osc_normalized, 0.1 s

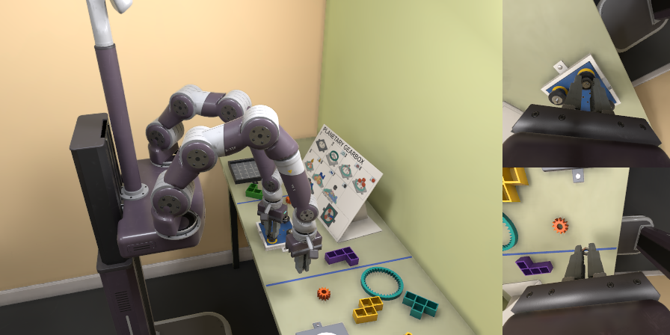R 408 -279 121, 0 0 -100, -99 -12 0, 12. L 385 -29 56, -1 1 -100, -71 70 1, 20. Base. Camera 67 -1142 1040, 18 83 -52, 97 -23 -2

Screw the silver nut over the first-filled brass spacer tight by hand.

[0.000, 0.000, 0.000, 0.000, 0.000, 0.000, 1.00, 0.000, 0.000, 0.000, 0.002, 0.002, -0.006, 1.00, 0.000, 0.000, 0.000]
